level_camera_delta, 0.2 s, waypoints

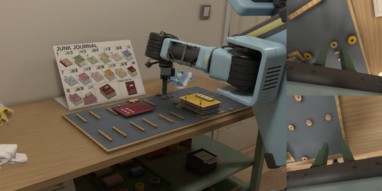R 472 454 1418, 0 100 0, 81 0 58, 31. L 114 461 1446, 0 100 0, 4 0 100, 31. Base. Camera 514, 1 32 95, 100 -3 0

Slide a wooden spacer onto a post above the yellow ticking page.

R500500500 L500512499501499500500
